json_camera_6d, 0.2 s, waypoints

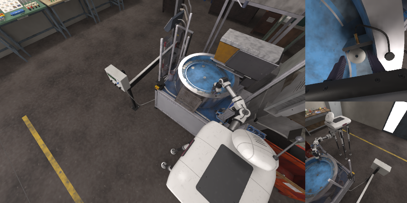R 729 -114 1331, 3 45 89, 4 89 -45, 54. Base. Camera 1235, -1 -47 -88
{"arm": {"position": [0.729, -0.114, 1.331], "rotation": [0.999, -0.048, -0.005, 0.041, 0.892, -0.450], "gripper": 0.054}, "base": [0.000, 0.000, 0.000]}

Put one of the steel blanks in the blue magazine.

{"arm": {"position": [0.730, -0.112, 1.336], "rotation": [0.999, -0.048, -0.004, 0.041, 0.891, -0.452], "gripper": 0.054}, "base": [0.000, 0.000, 0.000]}
